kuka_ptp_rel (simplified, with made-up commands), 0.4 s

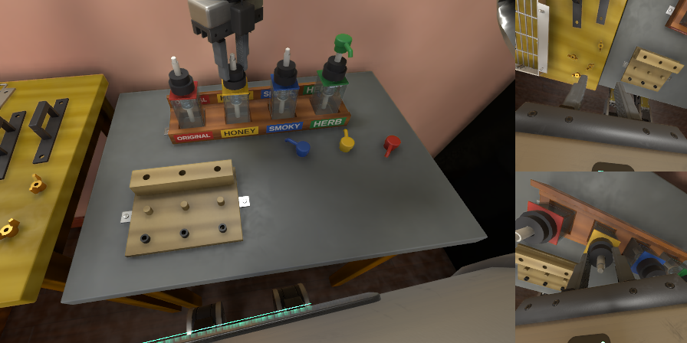R joints 106 12 -106 68 110 -84 19, 524 -51 949, 0 0 -100, 55 -84 -1, 36. L joints 115 68 -83 113 112 -113 -128, 350 300 1072, 0 0 -100, 3 -100 0, 45. Torso joints 350. Base. Head -11 56. Camera 110 -14 1211, 55 -11 -83, -20 -98 0

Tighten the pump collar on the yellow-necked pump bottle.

R: PTP_REL {A1 2.32, A2 -0.42, A3 -3.64, A4 0.57, A5 3.27, A6 2.31, A7 45.95}
R: GRIP(29.6)
L: PTP_REL {A1 0.18, A2 -0.17, A3 0.09, A4 -0.24, A5 0.15, A6 -0.23, A7 0.02}
SET_torso({t1 -1.8})
